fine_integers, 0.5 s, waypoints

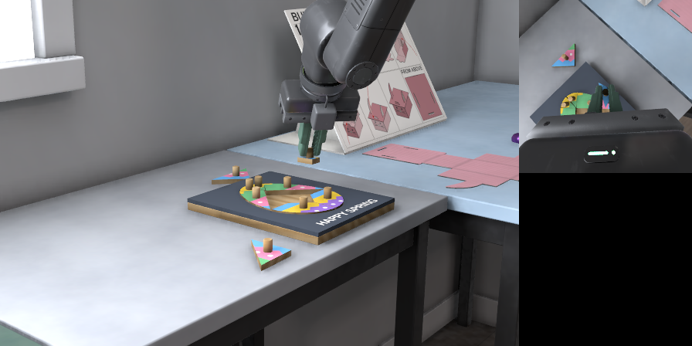R 637 -273 859, 36 -37 -86, -72 -69 0, 11. Camera 24 795 1158, 53 -80 -27, -83 -55 0
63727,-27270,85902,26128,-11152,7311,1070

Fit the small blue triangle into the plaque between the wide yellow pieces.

61887,-23033,85956,20588,-17109,6530,0
